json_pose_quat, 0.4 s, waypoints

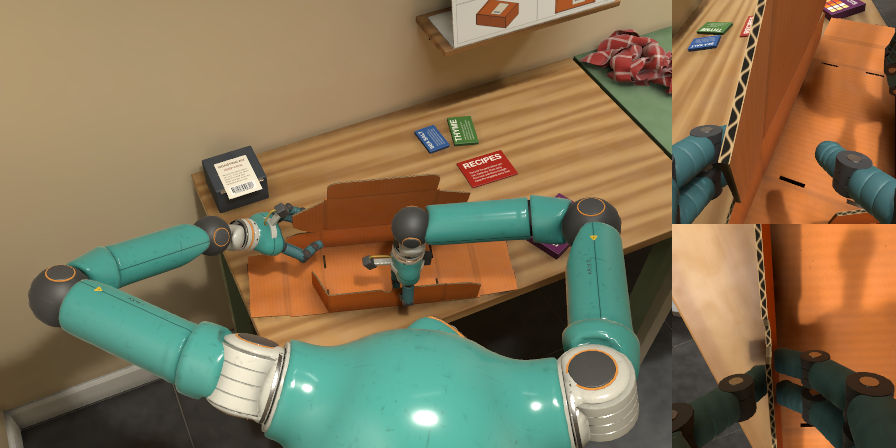R 418 24 58, 13 3 -99, 97 20 13, 0, tips 0 -14 144, 12 0 145, -12 0 145. L 478 213 145, 51 -68 -53, -85 -48 -20, 40, tips 0 29 145, 12 -27 146, -12 -29 147. Base. Camera -506 47 1364, 64 7 -77, 9 -100 -2
{"right": {"position": [0.418, 0.024, 0.058], "rotation": [0.040, 0.629, 0.775, 0.052], "gripper": 0.000, "thumb": [0.000, -0.014, 0.144], "index": [0.012, 0.000, 0.145], "middle": [-0.012, 0.000, 0.145]}, "left": {"position": [0.478, 0.213, 0.145], "rotation": [0.166, 0.730, -0.480, 0.457], "gripper": 0.040, "thumb": [0.000, 0.029, 0.145], "index": [0.012, -0.027, 0.146], "middle": [-0.012, -0.029, 0.147]}, "base": [0.000, 0.000, 0.000]}

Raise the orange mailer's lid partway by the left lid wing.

{"right": {"position": [0.419, 0.024, 0.055], "rotation": [0.073, 0.625, 0.772, 0.090], "thumb": [0.000, 0.008, 0.133], "index": [0.012, -0.013, 0.137], "middle": [-0.012, -0.013, 0.137]}, "left": {"position": [0.459, 0.211, 0.137], "rotation": [0.152, 0.699, -0.522, 0.466], "gripper": 0.037, "thumb": [0.000, 0.029, 0.146], "middle": [-0.012, -0.025, 0.147]}}
